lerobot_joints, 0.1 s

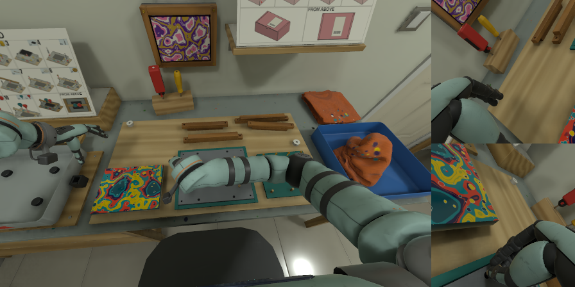R joints 55 15 -70 110 48 -103 96, 372 96 54, 4 1 -100, 86 50 4, 0, tips 13 33 104, 18 45 105, 3 47 105. L joints 80 105 -91 127 81 -37 42, 425 340 167, 0 0 -100, -94 35 0, 81, tips 13 10 103, 18 -89 104, 3 -90 105. Torso joints 256. Base. Camera 127 -4 572, 57 -6 -82, -8 -100 1
{"right_j1.pos": 55.3, "right_j2.pos": 15.3, "right_j3.pos": -70.1, "right_j4.pos": 110.4, "right_j5.pos": 48.1, "right_j6.pos": -103.3, "right_j7.pos": 95.7, "right_grip.pos": 0, "right_thumb_x.pos": 13.1, "right_thumb_y.pos": 33.3, "right_thumb_z.pos": 103.9, "right_index_x.pos": 17.7, "right_index_y.pos": 45.0, "right_index_z.pos": 105.3, "right_middle_x.pos": 3.4, "right_middle_y.pos": 47.0, "right_middle_z.pos": 105.0, "left_j1.pos": 79.7, "left_j2.pos": 104.9, "left_j3.pos": -90.6, "left_j4.pos": 127.5, "left_j5.pos": 81.2, "left_j6.pos": -36.9, "left_j7.pos": 42.2, "left_grip.pos": 100, "left_thumb_x.pos": 12.7, "left_thumb_y.pos": 10.3, "left_thumb_z.pos": 103.3, "left_index_x.pos": 17.8, "left_index_y.pos": -89.1, "left_index_z.pos": 104.3, "left_middle_x.pos": 3.5, "left_middle_y.pos": -89.5, "left_middle_z.pos": 105.2, "t1.pos": 256.2, "forward.pos": 0.0, "left.pos": 0.0, "turn_left.pos": 0.0}

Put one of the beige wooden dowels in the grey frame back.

{"right_j1.pos": 54.9, "right_j2.pos": 16.1, "right_j3.pos": -70.0, "right_j4.pos": 110.5, "right_j5.pos": 47.8, "right_j6.pos": -101.6, "right_j7.pos": 95.1, "right_grip.pos": 0, "right_thumb_x.pos": 12.0, "right_thumb_y.pos": 34.2, "right_thumb_z.pos": 104.0, "right_index_x.pos": 17.6, "right_index_y.pos": 43.9, "right_index_z.pos": 104.5, "right_middle_x.pos": 3.8, "right_middle_y.pos": 45.2, "right_middle_z.pos": 104.3, "left_j1.pos": 79.7, "left_j2.pos": 104.9, "left_j3.pos": -90.6, "left_j4.pos": 127.5, "left_j5.pos": 81.2, "left_j6.pos": -36.9, "left_j7.pos": 42.2, "left_grip.pos": 100, "left_thumb_x.pos": 12.7, "left_thumb_y.pos": 10.3, "left_thumb_z.pos": 103.3, "left_index_x.pos": 17.8, "left_index_y.pos": -89.1, "left_index_z.pos": 104.3, "left_middle_x.pos": 3.5, "left_middle_y.pos": -89.5, "left_middle_z.pos": 105.2, "t1.pos": 256.2, "forward.pos": 0.0, "left.pos": 0.1, "turn_left.pos": 0.0}
